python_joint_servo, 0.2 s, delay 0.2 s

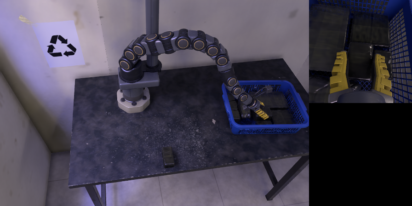R joints -55 23 -10 21 155 9 22, 201 577 66, 9 76 -64, 99 -11 0, 43. Camera 844 -27 993, -63 10 -77, 15 99 1
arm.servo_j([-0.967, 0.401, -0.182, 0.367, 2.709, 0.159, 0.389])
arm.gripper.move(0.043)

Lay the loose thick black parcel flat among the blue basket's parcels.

arm.servo_j([-0.964, 0.410, -0.183, 0.364, 2.734, 0.163, 0.359])
arm.gripper.move(0.035)
